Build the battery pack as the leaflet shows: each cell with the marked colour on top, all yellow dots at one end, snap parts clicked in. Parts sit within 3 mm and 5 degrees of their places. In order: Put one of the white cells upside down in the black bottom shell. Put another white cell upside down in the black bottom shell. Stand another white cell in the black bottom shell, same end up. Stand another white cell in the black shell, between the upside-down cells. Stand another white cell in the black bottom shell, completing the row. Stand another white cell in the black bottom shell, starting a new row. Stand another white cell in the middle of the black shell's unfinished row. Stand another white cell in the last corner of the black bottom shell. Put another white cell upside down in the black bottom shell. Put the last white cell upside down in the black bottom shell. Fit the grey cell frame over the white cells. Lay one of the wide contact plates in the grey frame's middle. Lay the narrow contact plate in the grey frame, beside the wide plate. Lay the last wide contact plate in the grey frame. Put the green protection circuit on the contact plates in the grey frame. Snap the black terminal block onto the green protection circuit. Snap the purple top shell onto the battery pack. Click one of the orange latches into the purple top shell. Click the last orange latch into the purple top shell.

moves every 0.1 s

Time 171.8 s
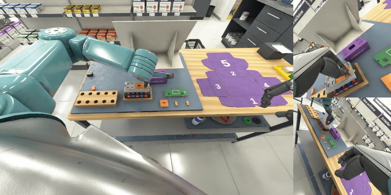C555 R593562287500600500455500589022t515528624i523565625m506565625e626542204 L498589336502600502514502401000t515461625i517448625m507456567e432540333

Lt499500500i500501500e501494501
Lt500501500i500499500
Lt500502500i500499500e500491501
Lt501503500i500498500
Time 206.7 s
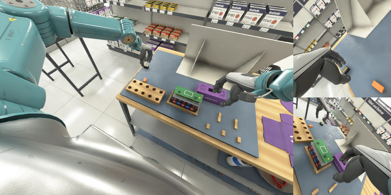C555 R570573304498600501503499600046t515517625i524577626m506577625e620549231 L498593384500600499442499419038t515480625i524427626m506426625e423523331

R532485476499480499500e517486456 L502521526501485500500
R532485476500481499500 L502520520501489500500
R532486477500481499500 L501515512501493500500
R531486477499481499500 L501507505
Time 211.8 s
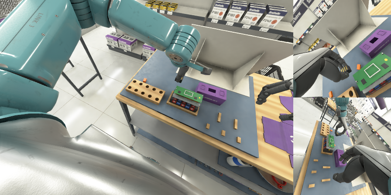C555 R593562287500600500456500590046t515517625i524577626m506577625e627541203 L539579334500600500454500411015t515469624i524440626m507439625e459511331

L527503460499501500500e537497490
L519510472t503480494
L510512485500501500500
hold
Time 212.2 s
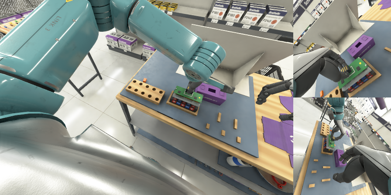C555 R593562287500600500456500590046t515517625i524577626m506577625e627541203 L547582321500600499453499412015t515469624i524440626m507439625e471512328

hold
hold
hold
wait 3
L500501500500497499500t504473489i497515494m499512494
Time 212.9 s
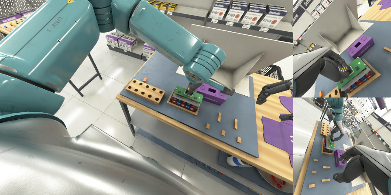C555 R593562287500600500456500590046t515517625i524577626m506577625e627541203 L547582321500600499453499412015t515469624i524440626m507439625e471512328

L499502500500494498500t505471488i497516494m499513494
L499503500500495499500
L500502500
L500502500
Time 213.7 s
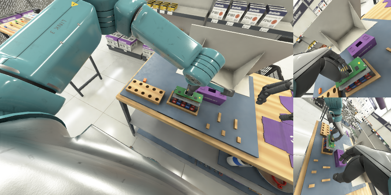C555 R593562287500600500456500590046t515517625i524577626m506577625e627541203 L547584321501600499459500409014t516468624i525440626m507439625e473513328

L500504500
L500506500
L500508500500500500500
L500510500
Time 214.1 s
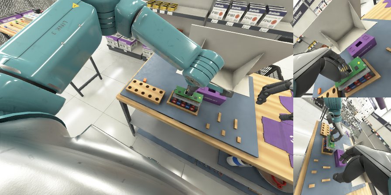C555 R593562287500600500456500590046t515517625i524577626m506577625e627541204 L548585321502600500459501409014t516468624i525440626m507439625e473514328

L499511500
L499513500t503471488
L499514500
L499514500
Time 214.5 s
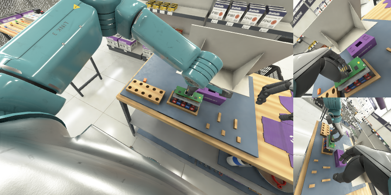C555 R593562287500600500456500590046t515517625i524577626m506577625e627541204 L548585322503600500459502409014t515469624i525440626m507439624e473515329

hold
L499514500
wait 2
R500505508499503500500t500495500i500505500m500505500 L499507500t501485495i498508497m499506497
R498509515499508500500t500489500i500510500m500511500 L499501500t501500500i500501500m500501500
R496514523500513500500t500484500i500515500m500515500 L500500500t500501500i500499500m500499500
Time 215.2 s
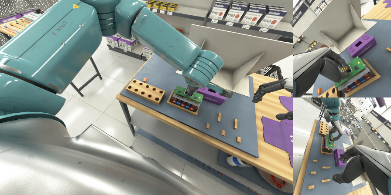C555 R593563289500600500458500591051t515514625i524580626m506580625e627542206 L547585322502600500459501409015t515469624i524440626m507439624e473514329

R494516528500516500500t500482500i500517500m500517500 Lt500501500i500498500m500499500
R493519531500517500500m500512500 Lt500501500i500498500m500498500
R493520532500518499500 L499499500t500502500i500498500m500498500
R493521532501518499500 L499489501t500507500i500490500m500491500e497492499
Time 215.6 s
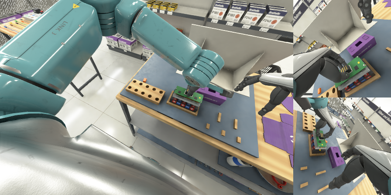C555 R590571302500600499483501599089t515494625i524599626m507599625e625546217 L547585321501600499459500409020t515472624i525437626m507437625e473514328

R493520532501518500500 L496478502500502500500t500506500i499492500e492484499
R492520532500519500500 L486475505500508500500t500503500m500495501
R492520532500519500500 L475478509500514500500
R492520533501518499500 L468484512500517500500
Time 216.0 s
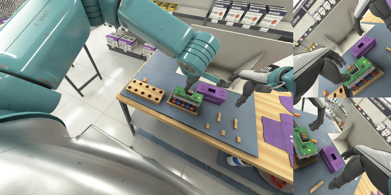C555 R587579315499600499510501599090t515494625i524599626m507599625e619550230 L542576323501600500449500414033t515477624i524430626m507429625e463508330

R493520532500518499500 L466488512500519500500
R493520531500518500500 L466490512500519501500
R493520530500517500500 L466491512500519501500e446500499
R495519523501513500500 L466491512500519501500e448501495
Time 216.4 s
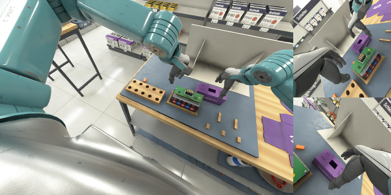C555 R584588328499600499535501594090t515494625i524599626m507599625e611555243 L528571328501600500428500431032t515477624i524429626m507429626e440508332

R497517516501509499500 L466491512500519500500e448505492
R499510508 L466491512500519501500e450508490
L466491513500519501500e454510488
R500500500 L466491513500519501500e457510486
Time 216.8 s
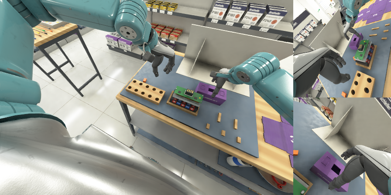C555 R583592333500600499543501590090t515494625i524599626m507599625e607556247 L515568333501600500413500450032t515477624i524429626m507429626e419511327

R500501499500500500500 L466491512500519500500e462512485
L466491512500519501500e467511485
L468491512500519501500
L474493510501516501500
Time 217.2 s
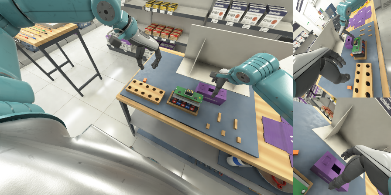C555 R583592333500600499543501590090t515494625i524599626m507599625e608557247 L499563338500600499402500478032t515477624i524429626m507429626e405516321

L480495507501512501500
L489498504
L496500501500502500500
hold
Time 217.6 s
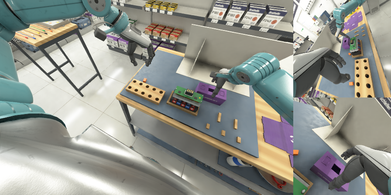C555 R583592333500600499543500590090t515494625i524599626m507599625e608557247 L494562340500600500401500489032t515477624i524429626m507429626e401518319

hold
hold
R500507500
R499514500
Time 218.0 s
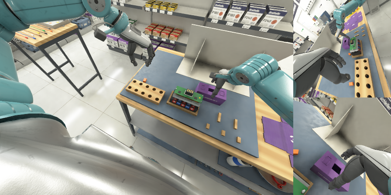C555 R583594333500600500543500590090t515494625i524599626m507599625e607557247 L494562340500600500401500489032t515477624i524429626m507429626e401518319

R499517499
R500514500
R501509500
hold
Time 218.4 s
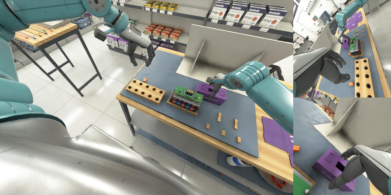C555 R583599333500600499543501590090t515494625i524599626m507599625e607560246 L494562340500600500401500489032t515477624i524429626m507429626e401518319

hold
hold
Rt500504500i500497500m500495500
hold
Rt500504500i500497500m500495500
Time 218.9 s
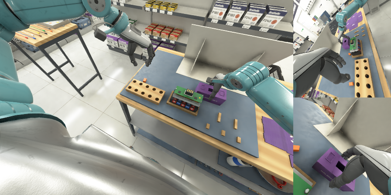C555 R583599333500600499543500590083t515498625i524596626m506595625e607560246 L494562340500600500401500489032t515477624i524429626m507429626e401518319

Rt500503500i500497500m500495500
Rt500503500m500495500
Rt500503500i500497500m500495500
Rt500503500m500495500
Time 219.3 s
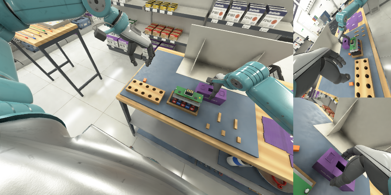C555 R583599333500600499543500590075t515501625i523593626m506589625e607560246 L494562340500600500401500489032t515477624i524429626m507429626e401518319

Rt500503500i500497500m500495500
Rt500503500m500495500
Rt500503500i500498500m500495500
Rt500503500i500498500m500499500
Rt500498500i500498500
Ri500498500m500501500
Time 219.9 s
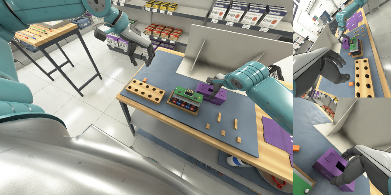C555 R583599333500600499543500590069t515503625i523589626m506585626e607560246 L494562340500600500401500489032t515477624i524429626m507429626e401518319

Ri500497500
Rt500498500
Ri500498500
Ri500497500
Rt500498500
Ri500497500
Ri500497500
Rt500499500i500497500
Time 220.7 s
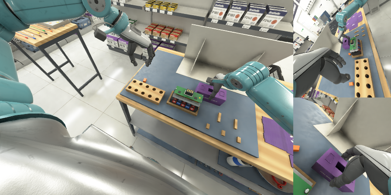C555 R583599333500600499543500590070t515499625i523583626m506585625e607560246 L494562340500600500401500489032t515477624i524429626m507429626e401518319

Rt500499500i500497500
Rt500504500i500499499m500497499
Rt501515501i500495499m500492499
Rt501526500i499490499m500487498
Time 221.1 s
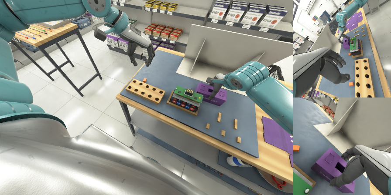C555 R583599333500600499543501590067t515500625i523582625m506584625e607560246 L494562340500600500401500489032t515477624i524429626m507429626e401518319

Rt501526499i499487499m500488498
R500499500t501526498i499486498m500487497
R500498500i499486498
R499493500
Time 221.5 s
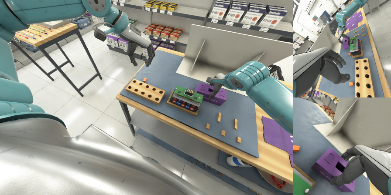C555 R583599333500600499543501590062t515504625i523581625m507581625e607560246 L494562340500600500401500489032t515477624i524429626m507429626e401518319

R498485500e502491502
R492475498e502487505
R485465495500501500500e500485509 L500500500
R478460493e497484512
